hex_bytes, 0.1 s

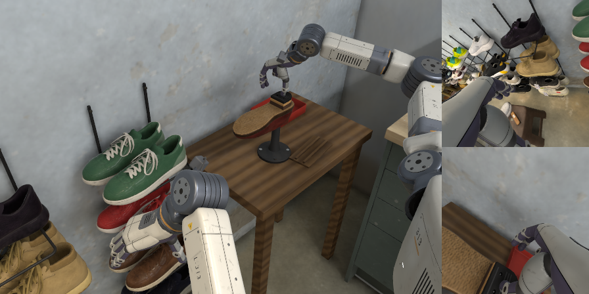R 168 673 1158, -1 100 0, -68 -1 73, 62, tips 14 8 124, 24 86 126, 6 86 125, -10 40 66, -21 39 59. L -139 648 484, 0 100 0, 99 0 -12, 96, tips 15 12 123, 21 -106 124, 4 -106 125, -13 -107 122, -28 -104 102. Base. Camera 917, -1 62 78, 100 1 0

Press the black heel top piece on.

7FC801808800800800578800800800800800800800800800800800800800800800800800800800800800000800800800800800800800800800800800800800800800800800800
